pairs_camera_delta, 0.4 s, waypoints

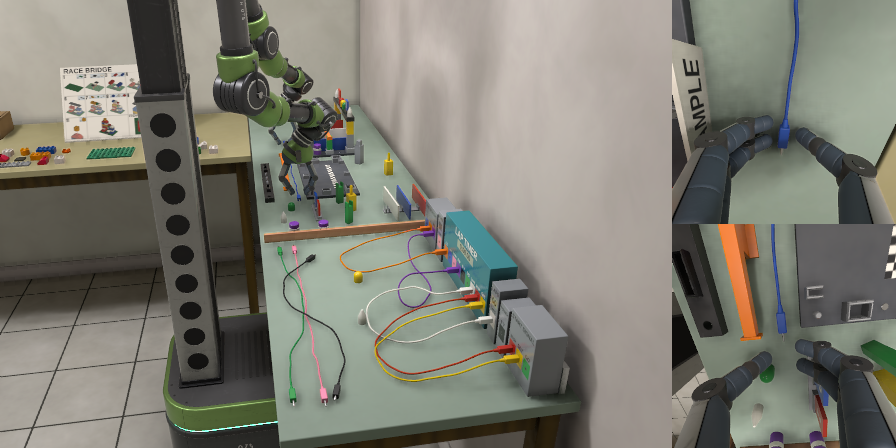R -110 -103 1761, 2 90 44, 99 -8 13, 25, tips 0 -22 146, 12 20 147, -12 21 147. L -198 -321 2276, 2 90 44, -98 9 -15, 24, tips 0 21 145, 12 -20 146, -12 -20 147. Base. Camera 1508, -2 -90 -44

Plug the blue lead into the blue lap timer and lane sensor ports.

R: position x=+0 y=+0 z=+0 grip=+1 thumb thumb_x=+0 thumb_y=+0 thumb_z=+0 index index_x=+0 index_y=+0 index_z=+0 middle middle_x=+0 middle_y=+0 middle_z=+0 | L: position x=+0 y=+1 z=+1 rotation rx=-0.1 ry=+0.0 rz=+0.0 grip=-8 thumb thumb_x=+0 thumb_y=-3 thumb_z=+0 index index_x=+0 index_y=+4 index_z=+0 middle middle_x=+0 middle_y=+5 middle_z=+0 | base forward=+0 left=+0 turn_left=+0.0
